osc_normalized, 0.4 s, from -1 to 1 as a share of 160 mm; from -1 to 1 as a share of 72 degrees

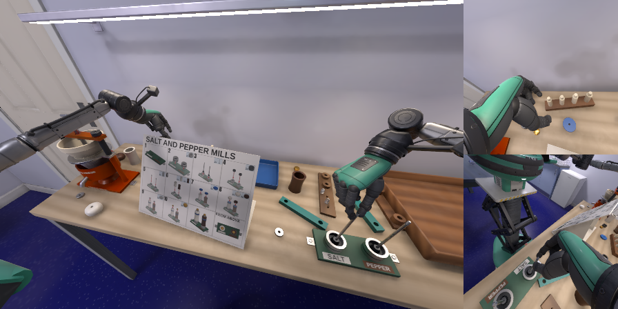R 388 -214 167, -32 -14 -94, -39 92 0, 3, tips 16 33 124, 16 57 126, 6 45 63, -10 43 56, -22 41 51. L 612 403 192, 17 -36 -92, -90 -43 0, 31, tips 15 -15 125, 15 -78 125, 6 -44 74, -10 -40 66, -21 -39 60. Base. Camera 124 20 505, 77 19 -61, 22 -98 -2

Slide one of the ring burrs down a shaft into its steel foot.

[0.078, -0.033, 0.128, -0.001, 0.000, -0.205, 0.87, 0.000, 0.006, 0.000, 0.000, 0.000, 0.000, 0.000, -0.009, 0.048, 0.001, -0.014, 0.046, 0.000, -0.009, 0.044, -0.104, 0.416, -0.348, 0.003, 0.006, 0.198, 0.36, 0.000, 0.000, 0.000, 0.000, 0.000, 0.000, 0.000, 0.000, 0.000, 0.000, 0.000, 0.000, 0.000, 0.000, 0.000, 0.000, 0.000, 0.000]
